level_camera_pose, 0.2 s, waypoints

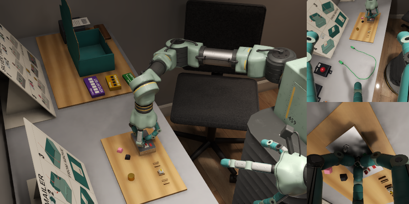R -31 1005 1020, -2 100 0, 72 1 -69, 12, tips 0 -15 133, 11 7 132, -11 7 133. L 226 696 613, -60 56 57, 55 -24 80, 142, tips 0 82 147, 71 -41 147, -71 -41 147. Base. Camera 1040, 0 63 78, 100 0 0
R492751505498600500572501431012t500500500i500500500m500500500 L556674403440556557555476580142t500500500i500500500m500500500 B500500500

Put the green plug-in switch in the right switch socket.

R492752505498600500572501431000t500502499i499499499m503498498
